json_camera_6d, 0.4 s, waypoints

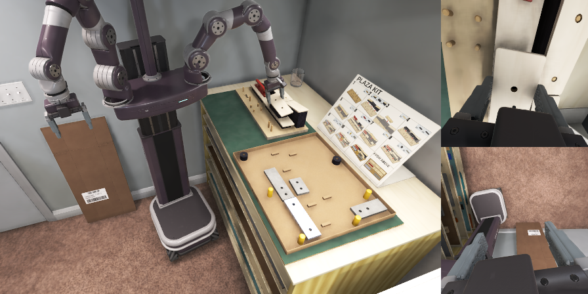R -514 -63 943, 2 75 66, -88 32 -34, 94. L 306 -269 1493, 22 69 69, 94 -35 5, 68. Base. Camera 919, -2 -75 -66
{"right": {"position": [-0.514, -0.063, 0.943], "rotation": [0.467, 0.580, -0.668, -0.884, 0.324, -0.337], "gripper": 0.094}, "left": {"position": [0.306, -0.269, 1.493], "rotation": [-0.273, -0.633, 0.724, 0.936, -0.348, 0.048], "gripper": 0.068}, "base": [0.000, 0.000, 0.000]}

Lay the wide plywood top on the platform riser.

{"right": {"position": [-0.514, -0.063, 0.943], "rotation": [0.467, 0.580, -0.668, -0.884, 0.325, -0.336], "gripper": 0.094}, "left": {"position": [0.306, -0.261, 1.500], "rotation": [-0.273, -0.632, 0.725, 0.936, -0.349, 0.048], "gripper": 0.058}, "base": [0.000, 0.000, 0.000]}
